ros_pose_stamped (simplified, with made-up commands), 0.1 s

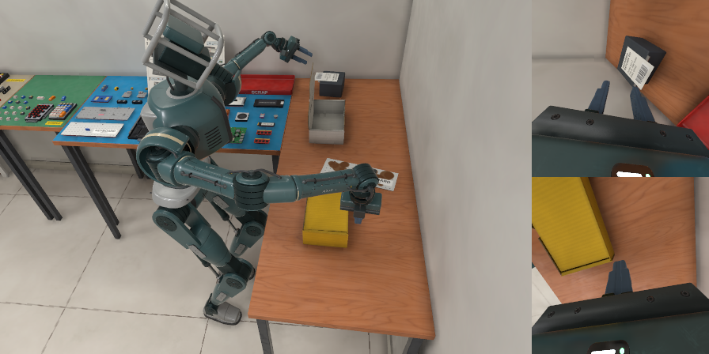R 604 -164 149, 0 14 -99, 100 0 0, 0. L 286 754 182, 82 22 -53, -54 -1 -84, 38. Base. Camera 594 -955 1099, -23 68 -70, 97 24 -8
right_pose: {position: {x: 0.6041, y: -0.1635, z: 0.1494}, orientation: {x: -0.706, y: -0.704, z: -0.049, w: 0.050}}
right_gripper: {position: 0.0000}
left_pose: {position: {x: 0.2860, y: 0.7543, z: 0.1816}, orientation: {x: -0.659, y: 0.577, z: -0.268, w: 0.402}}
left_gripper: {position: 0.0380}
base: {forward: 0.0000, left: 0.0000, turn_left: 0.000}

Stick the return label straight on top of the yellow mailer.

right_pose: {position: {x: 0.6041, y: -0.1636, z: 0.1493}, orientation: {x: -0.706, y: -0.704, z: -0.049, w: 0.050}}
left_pose: {position: {x: 0.2888, y: 0.7602, z: 0.1848}, orientation: {x: -0.650, y: 0.573, z: -0.273, w: 0.417}}
base: {forward: 0.0000, left: -0.0001, turn_left: 0.000}
